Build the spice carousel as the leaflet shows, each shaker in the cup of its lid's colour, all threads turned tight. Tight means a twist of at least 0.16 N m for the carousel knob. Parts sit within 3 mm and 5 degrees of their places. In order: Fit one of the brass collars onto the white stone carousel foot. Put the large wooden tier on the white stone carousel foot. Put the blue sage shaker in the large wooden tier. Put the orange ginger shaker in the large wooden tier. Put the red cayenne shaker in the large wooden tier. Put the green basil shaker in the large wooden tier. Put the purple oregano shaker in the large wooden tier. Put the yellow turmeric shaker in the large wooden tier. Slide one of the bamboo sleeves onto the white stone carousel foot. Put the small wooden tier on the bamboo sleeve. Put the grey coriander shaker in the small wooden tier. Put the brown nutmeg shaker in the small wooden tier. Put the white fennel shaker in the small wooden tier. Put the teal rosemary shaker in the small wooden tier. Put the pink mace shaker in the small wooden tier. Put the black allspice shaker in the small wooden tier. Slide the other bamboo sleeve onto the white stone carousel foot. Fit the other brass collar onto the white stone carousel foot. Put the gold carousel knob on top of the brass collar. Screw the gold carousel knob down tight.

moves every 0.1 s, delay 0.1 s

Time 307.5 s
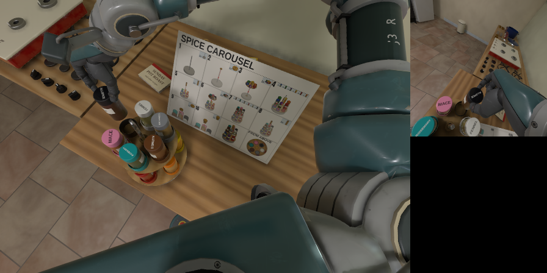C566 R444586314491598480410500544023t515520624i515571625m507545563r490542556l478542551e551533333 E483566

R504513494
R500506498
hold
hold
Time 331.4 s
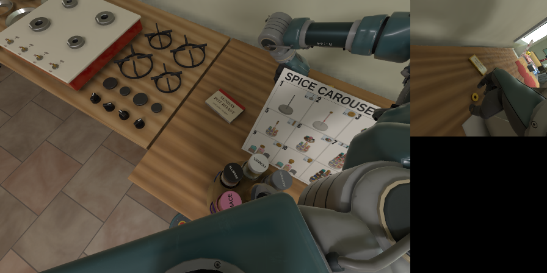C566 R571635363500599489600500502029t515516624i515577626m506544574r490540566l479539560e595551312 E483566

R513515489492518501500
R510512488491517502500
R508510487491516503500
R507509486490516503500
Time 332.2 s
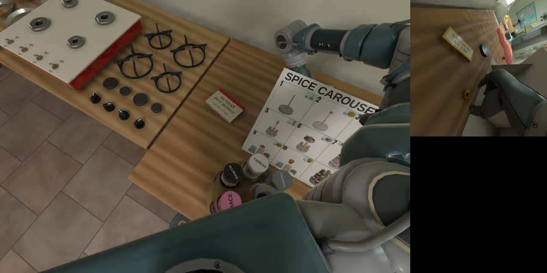C566 R579646353484593468589500454029t515516624i515577626m506544574r490540566l479539560e592558314 E483566

R500509495498504502500
R500505497
R500501499500500500500
hold
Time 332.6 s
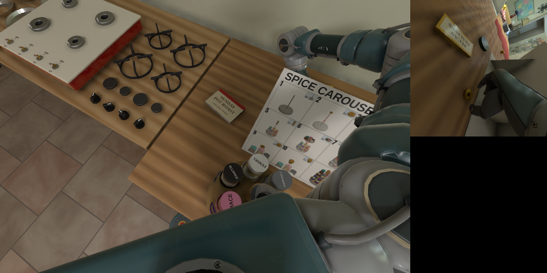C566 R580650351479591465585500448029t515516624i515577626m506544574r490540566l479539560e591561315 E483566

hold
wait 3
R500499498
hold
hold
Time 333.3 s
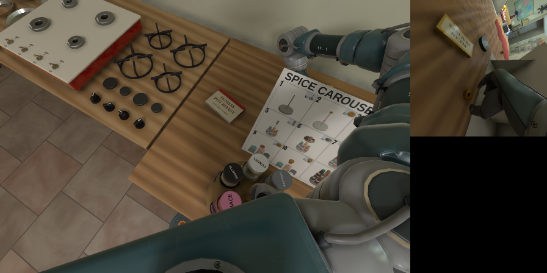C566 R580650351479591465585500448029t515516624i515577626m506544574r490540566l479539560e591561315 E483566

hold
R500504498
R500510498
R500513498
R500512499
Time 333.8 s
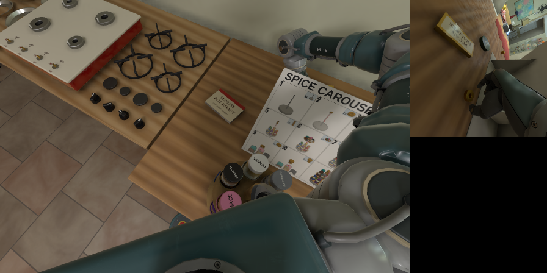C566 R580652350479591465585500448029t515516624i515577626m506544574r490540566l479539560e590562315 E483566

R500509498
R499507498
R499503499
hold
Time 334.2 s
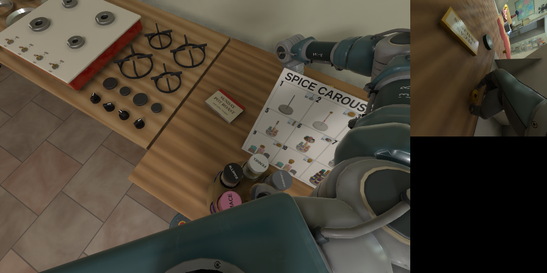C566 R580657350479591465585500448029t515516624i515577625m506544574r490540566l479539560e589564316 E483566

hold
Rt500505500i500495500
R499500499500501500500
Ri500494500
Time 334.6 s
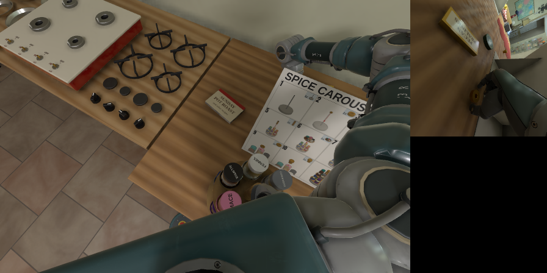C566 R580657351479591465585500448027t515518624i514576626m506544574r490540566l479539560e589564316 E483566

Rt501504500i501494500
Rt501504500i501494500
Ri501493500
Rt500504500i500493500
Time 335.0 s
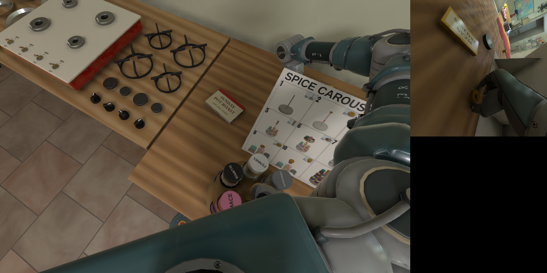C566 R580657351479591465585499447021t515522624i515572626m506543574r490540566l479539560e589564316 E483566

Rt500504500i500493499
Rt500504500i501492499
Rt500501500i500497499
Rt501503499i501493499
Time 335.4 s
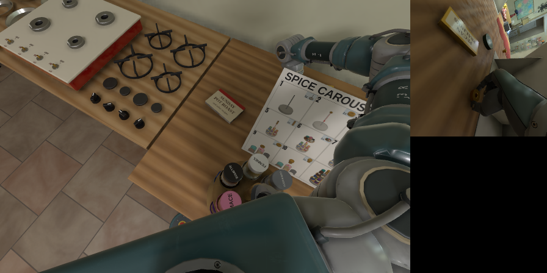C566 R580657351479591465585499447016t515525624i515568626m506543574r490540566l479539560e588564316 E483566

Rt501508498i501489497m500500497r500500498l500500498
R499499498t501511497i502486496r500500497l501500497
R499495498i502487497m500500497r500500497
R499491498t501510498i502490498m500500497r500500497l501501497
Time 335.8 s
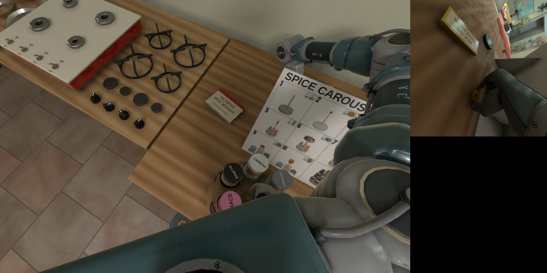C566 R580657350479591465585500447015t515525624i515566625m506544571r490540564l479539557e589564316 E483566

R499490499t501506499i501494499m500500497r500500497
R499492499t501505499i501495499m500500497r500500497l500500498
R499495499m500500497r500501498l500501498
Rt500507499i500493499r500501498
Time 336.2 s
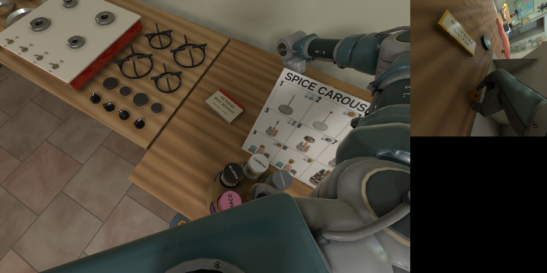C566 R580654350479591465585500447016t515525624i515567626m506544568r490540560l479539555e590563315 E483566

Rt500509498i500492498m500501498
Rt501510498i501491498m500501498r500501498l500501498
R499498499501499500500t501511498i502489497m500501498
R498490502502496499500t501512497i502488497m500500498r499501498
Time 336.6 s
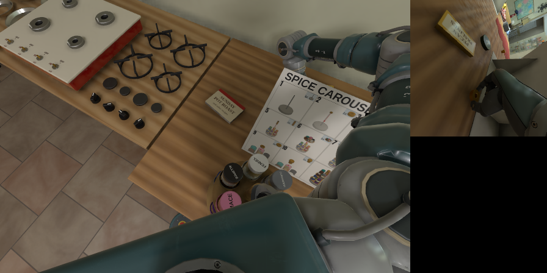C566 R580653350479591465585500447016t515525624i515566626m506545565r490541558l479541552e590562315 E483566

R498482505504492497500m500500498
R496481508507487497500r499501498l500500499e503487501
R494485510508484496500
R493488511508483497500
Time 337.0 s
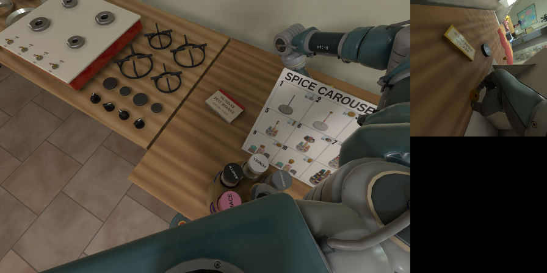C566 R579647354486594470592500460015t515525624i515566626m506545563r490542556l478541551e592558314 E483566

R492489511508483497500
R492489510508482498500
R490489509508482498500
R489488508507482499500
